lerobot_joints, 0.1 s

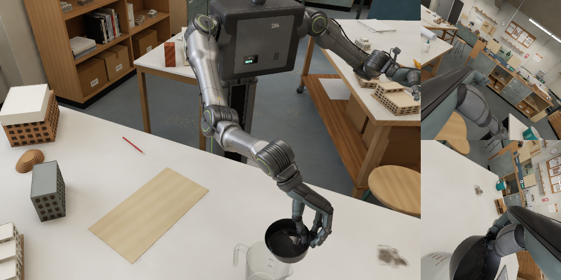R joints 62 19 51 -139 75 103, 914 -235 206, 45 -20 -87, 29 95 -7, 0, tips 18 48 147, 25 64 149, 5 62 148, -14 56 144, -33 61 130. L joints 5 55 141 -3 -89 135, 577 509 325, 93 -10 -35, -12 -99 -3, 114, tips 18 13 147, 25 -124 148, 5 -124 149, -15 -125 145, -33 -123 122. Torso joints 753. Camera 1328 -677 941, -74 28 -61, 34 94 2
{"right_j1.pos": 61.7, "right_j2.pos": 19.0, "right_j3.pos": 51.2, "right_j4.pos": -138.8, "right_j5.pos": 75.2, "right_j6.pos": 103.5, "right_grip.pos": 0, "right_thumb_x.pos": 18.4, "right_thumb_y.pos": 48.1, "right_thumb_z.pos": 147.3, "right_index_x.pos": 24.7, "right_index_y.pos": 64.1, "right_index_z.pos": 149.4, "right_middle_x.pos": 4.8, "right_middle_y.pos": 61.6, "right_middle_z.pos": 148.4, "right_ring_x.pos": -14.0, "right_ring_y.pos": 56.5, "right_ring_z.pos": 143.9, "right_little_x.pos": -33.1, "right_little_y.pos": 61.4, "right_little_z.pos": 130.2, "left_j1.pos": 5.4, "left_j2.pos": 54.6, "left_j3.pos": 140.6, "left_j4.pos": -2.6, "left_j5.pos": -89.5, "left_j6.pos": 134.7, "left_grip.pos": 100, "left_thumb_x.pos": 17.9, "left_thumb_y.pos": 12.6, "left_thumb_z.pos": 147.0, "left_index_x.pos": 25.1, "left_index_y.pos": -124.1, "left_index_z.pos": 148.4, "left_middle_x.pos": 4.8, "left_middle_y.pos": -124.5, "left_middle_z.pos": 149.1, "left_ring_x.pos": -14.9, "left_ring_y.pos": -125.3, "left_ring_z.pos": 144.7, "left_little_x.pos": -33.4, "left_little_y.pos": -123.0, "left_little_z.pos": 122.4, "t1.pos": 752.7}

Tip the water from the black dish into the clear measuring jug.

{"right_j1.pos": 61.6, "right_j2.pos": 18.9, "right_j3.pos": 51.5, "right_j4.pos": -139.2, "right_j5.pos": 75.2, "right_j6.pos": 103.5, "right_grip.pos": 0, "right_thumb_x.pos": 20.9, "right_thumb_y.pos": 74.6, "right_thumb_z.pos": 135.7, "right_index_x.pos": 23.6, "right_index_y.pos": 48.0, "right_index_z.pos": 142.8, "right_middle_x.pos": 5.5, "right_middle_y.pos": 55.8, "right_middle_z.pos": 145.2, "right_ring_x.pos": -13.6, "right_ring_y.pos": 54.3, "right_ring_z.pos": 142.9, "right_little_x.pos": -33.0, "right_little_y.pos": 61.4, "right_little_z.pos": 130.2, "left_j1.pos": 5.4, "left_j2.pos": 54.6, "left_j3.pos": 140.6, "left_j4.pos": -2.6, "left_j5.pos": -89.5, "left_j6.pos": 134.7, "left_grip.pos": 100, "left_thumb_x.pos": 17.9, "left_thumb_y.pos": 12.6, "left_thumb_z.pos": 147.0, "left_index_x.pos": 25.1, "left_index_y.pos": -124.1, "left_index_z.pos": 148.4, "left_middle_x.pos": 4.8, "left_middle_y.pos": -124.5, "left_middle_z.pos": 149.1, "left_ring_x.pos": -14.9, "left_ring_y.pos": -125.3, "left_ring_z.pos": 144.7, "left_little_x.pos": -33.4, "left_little_y.pos": -122.9, "left_little_z.pos": 122.4, "t1.pos": 752.7}
